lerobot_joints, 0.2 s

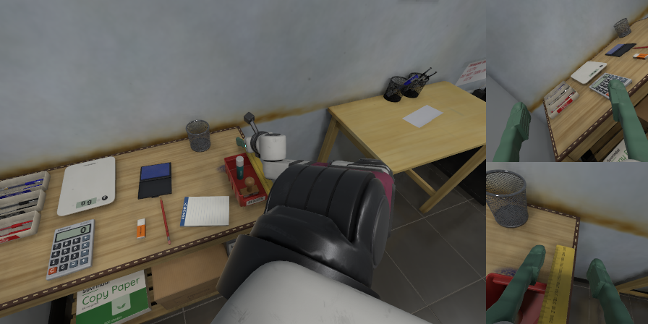R joints -26 53 92 -7 -35 -99, 327 -635 116, 57 -58 -58, -71 -70 0, 56. L joints 30 29 70 108 -66 83, 581 173 209, 44 -89 -7, -85 -40 -35, 100. Torso joints 784. Camera 84 -72 671, 29 -61 -74, -90 -43 0
{"right_j1.pos": -25.7, "right_j2.pos": 53.1, "right_j3.pos": 91.5, "right_j4.pos": -6.9, "right_j5.pos": -35.2, "right_j6.pos": -99.0, "right_grip.pos": 56, "left_j1.pos": 29.6, "left_j2.pos": 28.5, "left_j3.pos": 70.1, "left_j4.pos": 108.1, "left_j5.pos": -65.7, "left_j6.pos": 83.1, "left_grip.pos": 100, "t1.pos": 783.8}

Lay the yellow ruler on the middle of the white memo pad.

{"right_j1.pos": -21.3, "right_j2.pos": 49.1, "right_j3.pos": 84.4, "right_j4.pos": -8.1, "right_j5.pos": -31.5, "right_j6.pos": -102.4, "right_grip.pos": 56, "left_j1.pos": 29.5, "left_j2.pos": 28.6, "left_j3.pos": 70.1, "left_j4.pos": 108.1, "left_j5.pos": -65.7, "left_j6.pos": 83.0, "left_grip.pos": 100, "t1.pos": 783.9}
